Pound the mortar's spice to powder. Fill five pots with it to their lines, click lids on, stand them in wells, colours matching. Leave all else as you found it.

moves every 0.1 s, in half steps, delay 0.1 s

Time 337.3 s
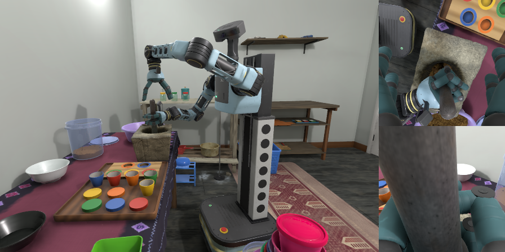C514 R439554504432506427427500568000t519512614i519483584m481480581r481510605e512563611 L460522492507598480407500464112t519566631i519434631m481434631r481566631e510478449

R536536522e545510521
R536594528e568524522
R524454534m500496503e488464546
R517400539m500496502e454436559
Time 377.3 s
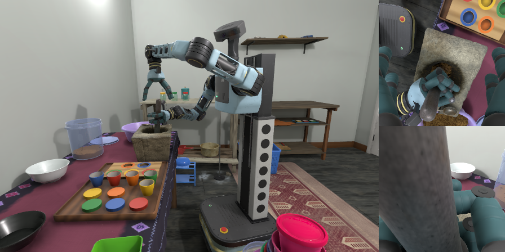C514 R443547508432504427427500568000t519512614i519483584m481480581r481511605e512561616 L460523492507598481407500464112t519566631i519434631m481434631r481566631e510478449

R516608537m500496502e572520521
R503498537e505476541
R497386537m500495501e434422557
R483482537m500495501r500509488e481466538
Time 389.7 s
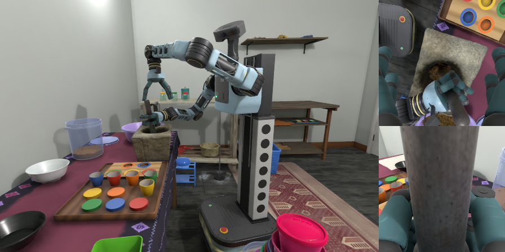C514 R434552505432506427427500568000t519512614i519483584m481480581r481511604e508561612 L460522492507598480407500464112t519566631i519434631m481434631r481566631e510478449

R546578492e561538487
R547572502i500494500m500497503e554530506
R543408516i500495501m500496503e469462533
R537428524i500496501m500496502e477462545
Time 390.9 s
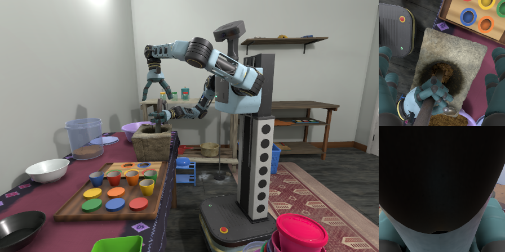C514 R443553515432504427427500568000t519512614i519483584m481479582r481509606e518560622 L460522492507598481407500464112t519566631i519434631m481434631r481566631e510478449

R468512523505500496500r500509488e484482516
R470610518m500497504r500509488e531528484
R472518505m500498504e479488500
R477382493m500498505e419432516
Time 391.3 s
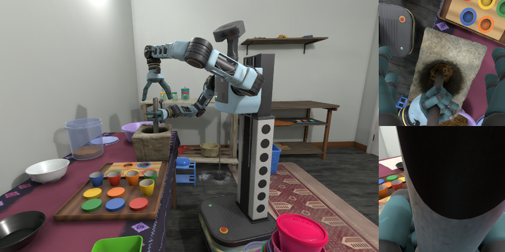C514 R437555518432504426426500568000t519512614i519483584m481479582r481509606e516558623 L460522492507598480407500464112t519566631i519434631m481434631r481566631e510478449

R470464486i500494499m500499506r500509488e457484491
R472600479e521550449
R481550473i500494500m500500507r500509488e495528464
R491402465i500495501e429458487
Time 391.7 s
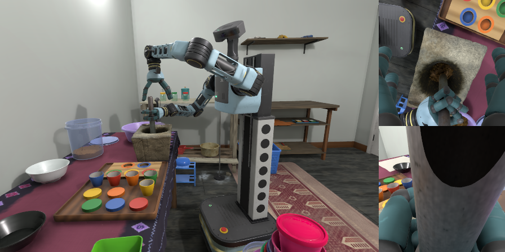C514 R432555516432505427426500568000t519512614i519483584m481479581r481509606e513560619 L460523492507598480407500464112t519566631i519434631m481434631r481566631e510478449

R497460459i500494499e457486478
R501592458m500500507r500509488e523546446
R514548460i500494500e506528467
R527402466i500495501e447466492
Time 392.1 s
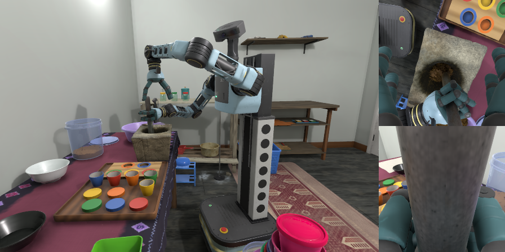C514 R431556509432505427427500568000t519512614i519483584m481480581r481511604e510562613 L460523492507598480407500464112t519566631i519434631m481434631r481566631e510478449

R534456468i500494499m500499506r500508488e480492492
R539592471m500498505e554548466
R543548482i500494500m500497504r500508488e530528490
R547402495i500495501m500496503e461464517
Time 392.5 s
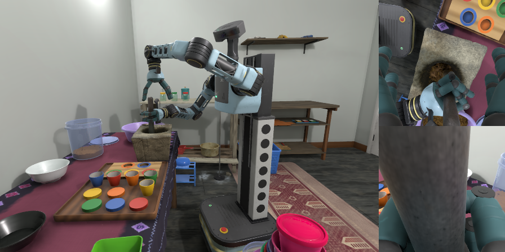C514 R436555504432505427427500568000t519512614i519483584m481480581r481511604e512564610 L460522492507598480407500464112t519566631i519434631m481434631r481566631e510478449

R544460505i500494499m500497504r500508488e495486525
R545596509e572534502
R540544519i500495501e539512523
R533372525m500496503e445440545
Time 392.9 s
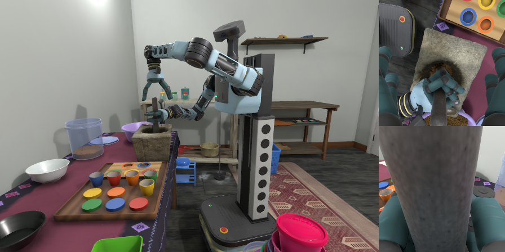C514 R442556506432505427427500568000t519512614i519483584m481480581r481511604e516565612 L460522492507598480407500464112t519566631i519434631m481434631r481566631e510478449

R526316521i500496501m500496502e406416547
R521362512e426432530
Rm500495501e464466514
hold
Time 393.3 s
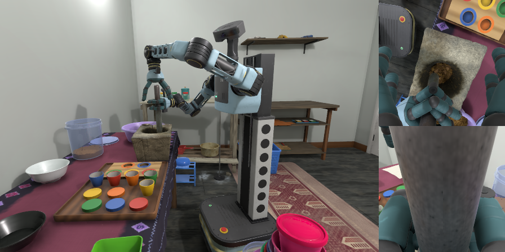C514 R445534509432505427427500568000t519512614i519483584m481480581r481511604e506555618 L459523492508598480407500464112t519566631i519434631m481434631r481566631e510478449

R504488499
R502490499
hold
hold
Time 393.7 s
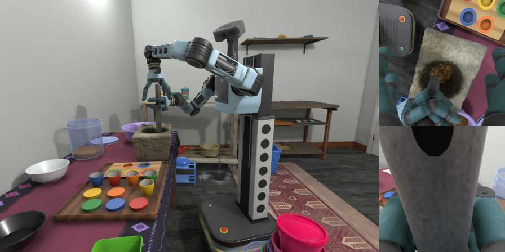C514 R445533509432504427427500568000t519512614i519483584m481480581r481510604e505555618 L459523492508598480407500464112t519566631i519434631m481434631r481566631e510478449

R505624509e571544505
R509732520e638580491
R506628532e574528522
R505426536e456436552
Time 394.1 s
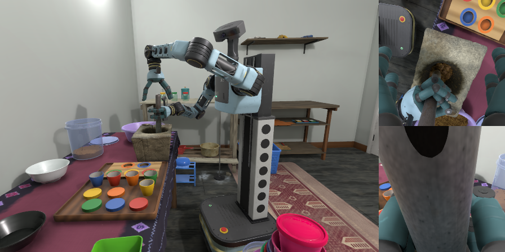C514 R444555511432503427426500568000t519512614i519483584m481479581r481510604e519564617 L460523492507598481407500464112t519566631i519434631m481434631r481566631e510478449

R493448538e460444553
R486590534e540512508
R481590527m500496502e530510509
R478428517e441438532
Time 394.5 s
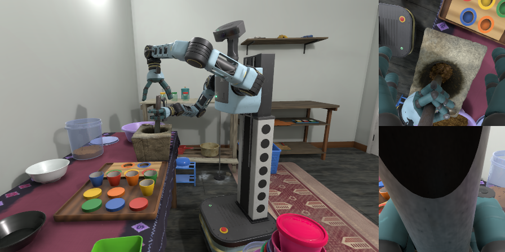C514 R442555516432503426426500568000t519512614i519483584m481479582r481509605e519561621 L460522492507598480407500464112t519566631i519434631m481434631r481566631e510478449

R473404513i500494500m500496502r500509488e417424537
R463546510i500494499m500497503e489500493
R471610501r500509488e517530476
R475486489i500495501m500497504e458476495
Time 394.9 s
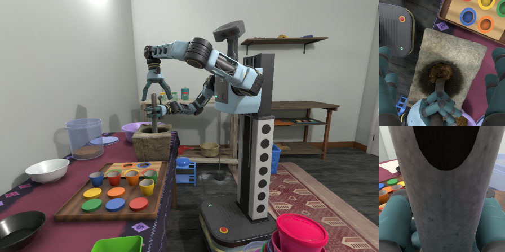C514 R435555518432504427427501568000t519512614i519483584m481479581r481509605e515559622 L460523492507598480407500464112t519566631i519434631m481434631r481566631e510478449

R481382481i500494499m500498505r500509488e415436509
R475490474m500499506r500509488e467498477
R484602469m500500507e521550447
R495512464i500495501e481510468
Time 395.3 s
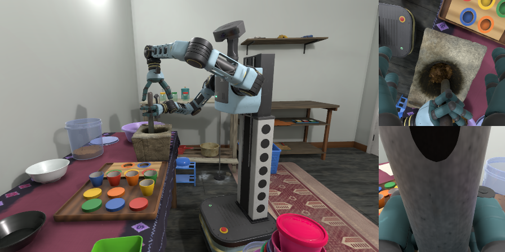C514 R431553514432505427427501568000t519512614i519483584m481479581r481509605e510558618 L459523492508598480407500464112t519566631i519434631m481434631r481566631e510478449

R508394460e432456490
R512486458i500494499m500500507r500509488e479502475
R521598460e535550453
R528514468i500494500e500514479
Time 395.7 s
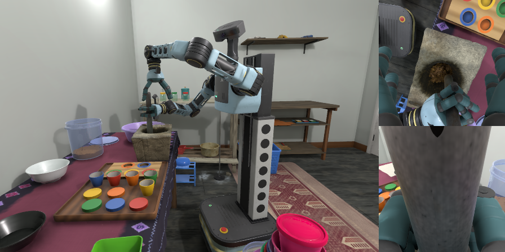C514 R431553508432505427427500568000t519512614i519483584m481480581r481511604e508560613 L460523492507598480407500464112t519566631i519434631m481434631r481566631e510478449

R538396475i500494499m500499506r500508488e451464505
R540488481m500498505r500508488e504504499
R546600487e564546484
R546512498i500494500m500497504e520510510
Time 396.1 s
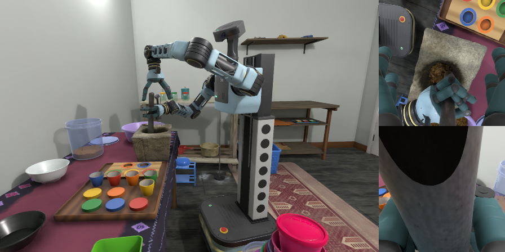C514 R437553504432505427427500568000t519512614i519483584m481480581r481511604e510563611 L459523492508598480407500464112t519566631i519434631m481434631r481566631e510478449

R546392512i500495501m500497503e460456534
R540486519i500494499m500496502e514490531
R539598523i500494500e574528516
R529512531i500495501m500495501e519488538
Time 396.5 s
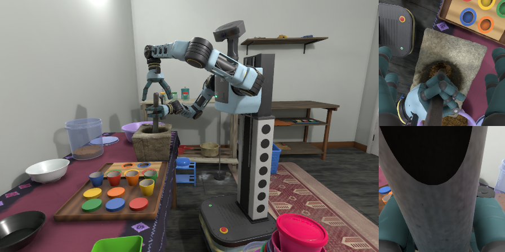C514 R443554507432505427427500568000t519512614i519483584m481480581r481511604e515563614 L459523492508598481407500464112t519566631i519434631m481434631r481566631e510478449

R522390537i500496501e451436556
R507480540e498472545
R504606539e566520516
R496540535e521490531
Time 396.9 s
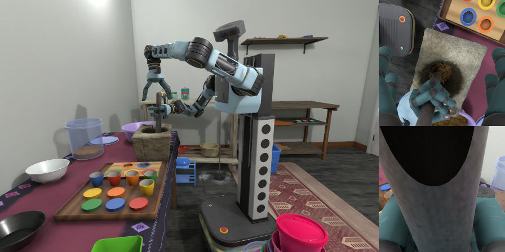C514 R444553513432505427427500568000t519512614i519483584m481479581r481510604e517561620 L459523492508598481407500464112t519566631i519434631m481434631r481566631e510478449

R491384530e429416552
R476442529m500496502e450444541
R471594526e535522493
R476596516e527520493
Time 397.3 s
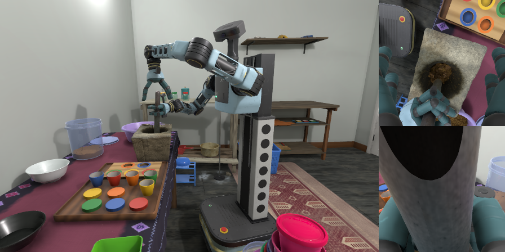C514 R440550517432505427426500568000t519512614i519483584m481479581r481510604e515557624 L459523492508598480407500464112t519566631i519434631m481434631r481566631e510478449

R477436507m500497503e445446520
R475372502i500494499m500498504r500509488e411420529
R472470498m500498505e459476503
R475628495m500499506r500509488e537554459
